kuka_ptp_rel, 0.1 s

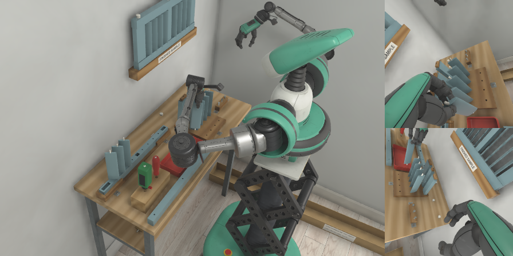R joints 101 97 -84 93 117 -79 -49, 398 -480 318, 0 0 -100, 70 72 0, 37, tips 14 21 124, 24 73 125, 6 74 126, -10 40 66, -22 39 60. L joints 77 42 -72 117 79 -64 7, 407 -2 238, -1 0 -100, -41 91 0, 5, tips 15 -37 124, 22 -58 123, 4 -56 122, -10 -40 67, -22 -39 60. Torso joints 328. Base. Camera -171 1174 1291, 33 -66 -68, -86 -50 6

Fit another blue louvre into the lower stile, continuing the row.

R: GRIP(37.6)
L: PTP_REL {A1 -0.72, A2 2.84, A3 1.28, A4 -0.78, A5 2.03, A6 0.43, A7 -3.67}
L: GRIP(0.0)
